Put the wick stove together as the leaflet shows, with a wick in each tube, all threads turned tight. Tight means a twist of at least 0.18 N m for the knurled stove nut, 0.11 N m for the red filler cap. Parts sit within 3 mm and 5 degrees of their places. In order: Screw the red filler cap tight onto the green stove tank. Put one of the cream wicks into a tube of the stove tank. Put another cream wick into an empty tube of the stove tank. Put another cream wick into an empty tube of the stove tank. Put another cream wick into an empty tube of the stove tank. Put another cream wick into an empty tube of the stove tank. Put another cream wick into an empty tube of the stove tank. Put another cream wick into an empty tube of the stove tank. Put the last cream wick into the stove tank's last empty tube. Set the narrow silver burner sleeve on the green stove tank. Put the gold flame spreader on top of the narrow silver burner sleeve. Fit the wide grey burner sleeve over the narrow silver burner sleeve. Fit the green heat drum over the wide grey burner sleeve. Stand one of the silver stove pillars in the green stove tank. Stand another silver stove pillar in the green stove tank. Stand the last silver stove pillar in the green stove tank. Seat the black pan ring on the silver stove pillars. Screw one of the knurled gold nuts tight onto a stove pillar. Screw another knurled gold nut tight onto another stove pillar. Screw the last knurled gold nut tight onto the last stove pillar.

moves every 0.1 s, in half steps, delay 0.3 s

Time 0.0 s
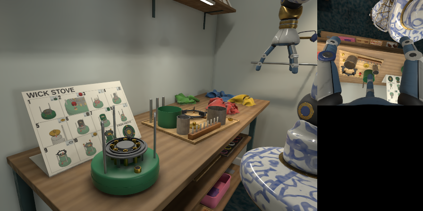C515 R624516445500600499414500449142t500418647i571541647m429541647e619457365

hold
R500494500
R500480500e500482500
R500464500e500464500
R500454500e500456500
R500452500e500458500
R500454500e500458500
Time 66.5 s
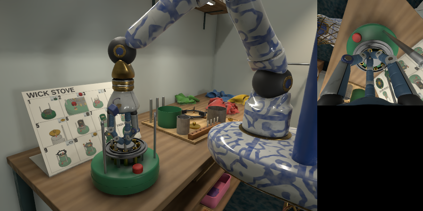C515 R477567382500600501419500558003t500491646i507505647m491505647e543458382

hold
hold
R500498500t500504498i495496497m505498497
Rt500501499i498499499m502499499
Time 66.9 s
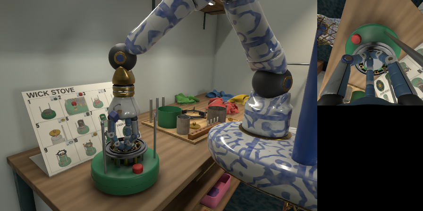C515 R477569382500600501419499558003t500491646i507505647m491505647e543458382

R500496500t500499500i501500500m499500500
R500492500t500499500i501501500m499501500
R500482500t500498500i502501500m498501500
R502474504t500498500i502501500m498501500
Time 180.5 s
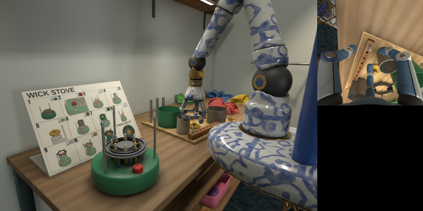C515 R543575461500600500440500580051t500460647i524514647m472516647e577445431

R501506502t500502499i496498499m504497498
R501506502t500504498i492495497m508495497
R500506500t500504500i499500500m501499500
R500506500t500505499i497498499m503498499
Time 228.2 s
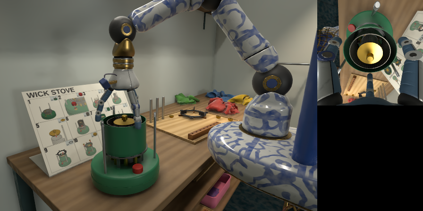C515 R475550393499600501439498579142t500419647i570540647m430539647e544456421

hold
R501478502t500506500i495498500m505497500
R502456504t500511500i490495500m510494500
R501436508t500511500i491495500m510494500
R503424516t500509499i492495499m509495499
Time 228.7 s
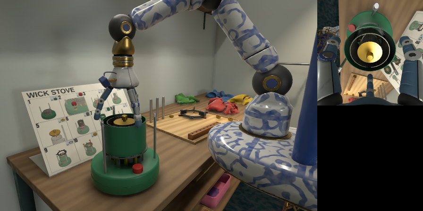C515 R475548393500600502439498579142t500419647i570540647m431540647e545455421

R505430533t500507499i492495499m510495499
R507444547t500506500i491495500m510494500e528488514
R508464564t500506500i490494500m511494500
R509482579t500507500i490494500m511493500
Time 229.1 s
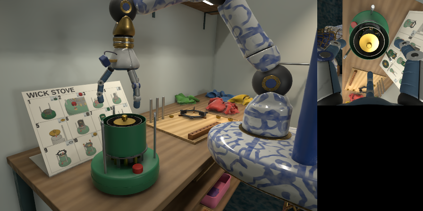C515 R476534397499600501439498579117t500433647i558533647m444533646e551451421

R511490589t500507500i490494500m511494500
R513494597t500508500i490494500m511494500
R513498599t500508500i490494500m510494500
R512498601t500509500i490494500m510494500
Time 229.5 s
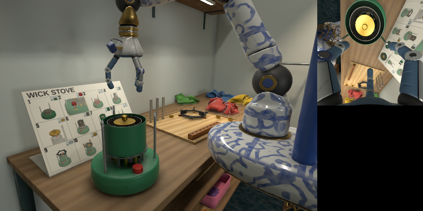C515 R478528413499600501439499579093t500441647i546527647m457525646e557449425

R512496599t500509500i490494500m510494500
R513496599t500510500i489494500m510494500
R513496599t500512500i489494500m510494500e510510535
R513496599t500512500i489494500m509495500e507514538
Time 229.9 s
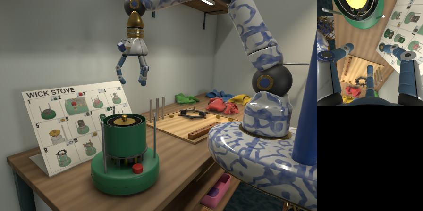C515 R481528434500600501439499579068t500451647i535520647m468518646e561449430

R512496599t500512500i495497500m504498500
R512496599t500512500i495497500m503498500
R513496599t500509500i499499500m501500500
R513496599t500503499i492495498m507496498
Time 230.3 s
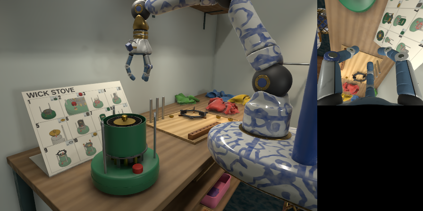C515 R484527456500600500439500579042t500465647i523513647m478513647e563452438

R513496599t500502500i498499500m501499500
R514498600t500503499i497498499m502498499
R513498599t500510497i492495496m508495496
R513496597t500503500i501501500m498501501
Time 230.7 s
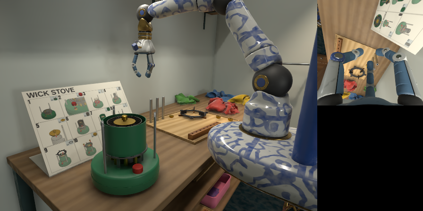C515 R487526477500600500439500579030t500473646i518510646m482511646e562457446

R513498592t500503499i496498498m504498499e488542544
R512504586t500497502i505503502m495503502
R510514576
R507526562
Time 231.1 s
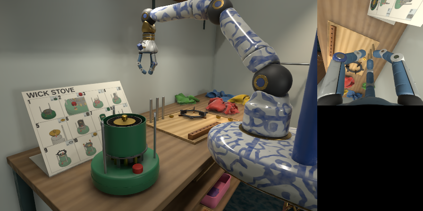C515 R490525498500600500439500579023t500479645i516509645m484509645e559465456

R506548550
R505570537m499501501
R502586525
R500590515
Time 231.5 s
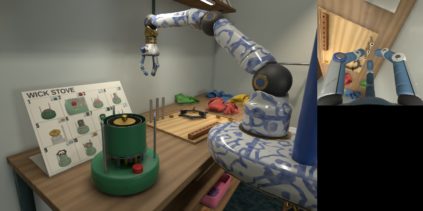C515 R492531512500600500439500579029t500477647i519511646m481511646e556474462

R500584506
R502574504501498502500
R501558502
R501542502
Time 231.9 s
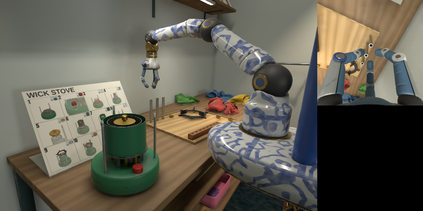C515 R492550516501600500439500579030t500477647i519511646m480512647e556479467

R500522500e504510509
hold
hold
hold
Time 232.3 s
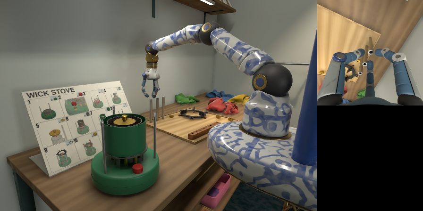C515 R492560517500600500438500579030t500477647i519511646m480512647e556482469

hold
R500500500
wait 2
R500514500t500505500i497498500m505497500
R498528501
R496530502t500505500i496498500
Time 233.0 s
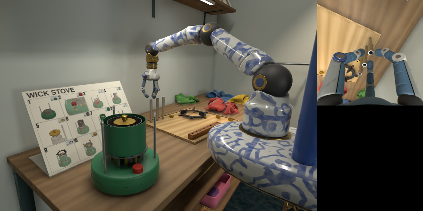C515 R492560517500600501438500579030t500477647i519511646m480512647e557482469

R496524502497502499500t500505500i496498500m505497500
R498514501t500505500i496498500m505497500
R500504500500500500500t500505500i496498500m505497500
Rt500505500i496498500m505497500
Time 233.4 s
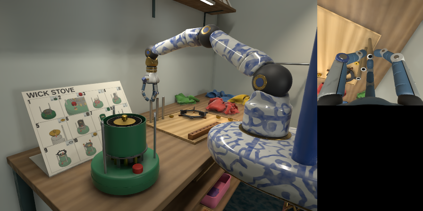C515 R492566517500600500439501579019t500483647i516509646m485509647e555485470

Rt500501500i499499500m502499499
Rt500505497i494496496m507496495
Rt500509495i489494493m512493492
Rt500511494i486493492m514491491
